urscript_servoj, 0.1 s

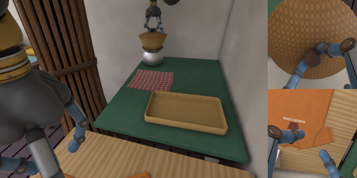R joints 44 77 -104 87 77 -76 -44, 726 -253 304, 0 0 -100, 0 100 0, 52, tips 0 -36 179, 146 0 158, 0 35 179, -146 0 158. L joints 35 56 102 118 -55 -97 -76, 5 694 297, 0 0 -100, -20 -98 0, 30, tips 0 27 175, 134 0 167, 0 -22 174, -134 0 167. Torso joints 656. Base. Camera 975 -224 565, -69 49 -54, 60 80 -6
servoj([0.7716, 1.3368, -1.8157, 1.5230, 1.3407, -1.3208, -0.7609]) # right
rq_move(188) # right
set_thumb([0.000, -0.036, 0.179]) # right
set_index([0.146, 0.000, 0.158]) # right
set_middle([0.000, 0.035, 0.179]) # right
set_ring([-0.146, 0.000, 0.158]) # right
servoj([0.6057, 0.9788, 1.7756, 2.0610, -0.9569, -1.6852, -1.3242]) # left
rq_move(216) # left
set_thumb([0.000, 0.027, 0.175]) # left
set_index([0.134, 0.000, 0.167]) # left
set_middle([0.000, -0.022, 0.174]) # left
set_ring([-0.134, 0.000, 0.167]) # left
set_torso([0.656])
set_base([0.000, 0.000, 0.0000])

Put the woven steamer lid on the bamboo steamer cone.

rq_move(187) # right
set_thumb([0.000, -0.035, 0.179]) # right
set_middle([0.000, 0.036, 0.179]) # right
rq_move(181) # left
set_thumb([0.000, 0.037, 0.179]) # left
set_index([0.146, 0.000, 0.158]) # left
set_middle([0.000, -0.039, 0.180]) # left
set_ring([-0.145, 0.000, 0.158]) # left
set_base([0.000, 0.000, -0.0004])
